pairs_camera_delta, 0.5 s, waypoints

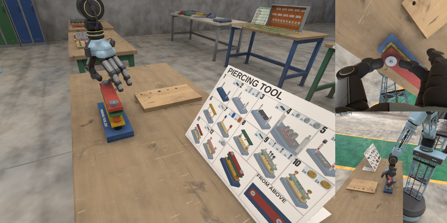R -267 -131 802, 1 84 54, 91 21 -35, 36, tips 0 -30 158, 30 100 173, 0 29 161, -30 100 174. Base. Camera 471, 1 -84 -54

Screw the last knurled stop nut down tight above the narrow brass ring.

position x=+1 y=-38 z=-24 rotation rx=+0.0 ry=+0.0 rz=-0.1 grip=+5 thumb thumb_x=+0 thumb_y=-2 thumb_z=+1 index index_x=+0 index_y=+24 index_z=-16 middle middle_x=+0 middle_y=+2 middle_z=-1 ring ring_x=+0 ring_y=+24 ring_z=-16 | base forward=+0 left=+0 turn_left=+0.0
